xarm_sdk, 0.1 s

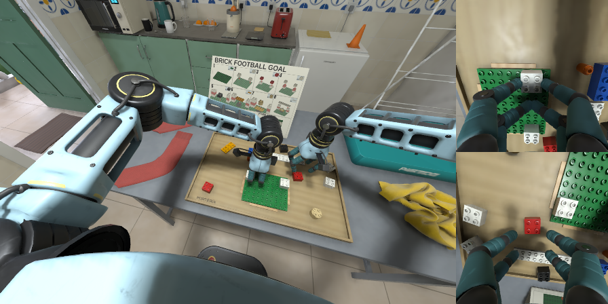R 487 -172 70, 0 0 -100, -21 98 0, 43, tips 19 -30 131, 19 29 131, -19 29 131, -19 -30 131. L 422 -15 41, -2 0 -100, 100 -1 -2, 25, tips 19 20 130, 19 -21 131, -19 -5 126, -19 5 126. Base. Camera 127 17 547, 59 15 -79, 24 -97 0
right.set_servo_cartesian([486.8, -171.9, 70.2, -180.0, 0.1, -168.2])
right.set_gripper_position(327)
right.move_thumb(18.7, -29.7, 131.1)
right.move_index(18.6, 29.5, 130.5)
right.move_middle(-18.6, 29.5, 131.3)
right.move_ring(-18.6, -29.9, 131.3)
left.set_servo_cartesian([422.4, -15.1, 40.8, -178.6, -0.2, 89.7])
left.set_gripper_position(189)
left.move_thumb(18.6, 19.8, 130.0)
left.move_index(18.6, -21.3, 130.8)
left.move_middle(-18.6, -5.4, 125.6)
left.move_ring(-18.6, 5.0, 125.6)
base.move(0.0, 0.0, 0.0)

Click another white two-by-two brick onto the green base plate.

right.set_servo_cartesian([486.7, -171.8, 70.2, -180.0, 0.1, -168.2])
right.set_gripper_position(330)
right.move_thumb(18.7, -29.8, 131.4)
right.move_index(18.6, 29.7, 130.5)
right.move_middle(-18.6, 29.9, 131.5)
right.move_ring(-18.6, -29.6, 130.8)
left.set_servo_cartesian([422.0, -15.2, 33.9, -178.6, 0.1, 89.7])
left.set_gripper_position(74)
left.move_thumb(18.6, -3.2, 120.0)
left.move_index(18.6, 15.6, 110.9)
left.move_middle(-18.6, 12.5, 114.7)
left.move_ring(-18.6, -12.7, 114.6)
base.move(-0.1, -0.1, 0.0)
